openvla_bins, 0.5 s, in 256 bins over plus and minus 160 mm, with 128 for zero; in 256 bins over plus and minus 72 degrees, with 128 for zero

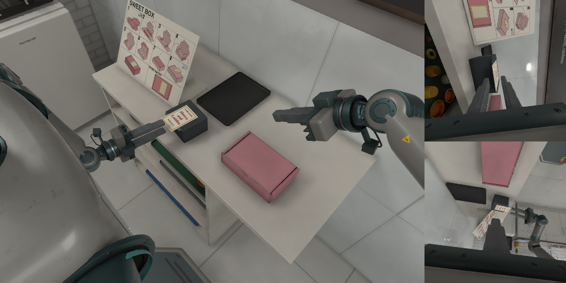R 166 -64 670, -53 -6 85, -72 56 -41, 0. L -181 -50 957, 80 -42 43, 7 -64 -76, 30. Camera 819, 0 -59 -80

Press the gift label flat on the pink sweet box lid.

128 128 128 128 128 128 0 135 125 132 128 128 128 60
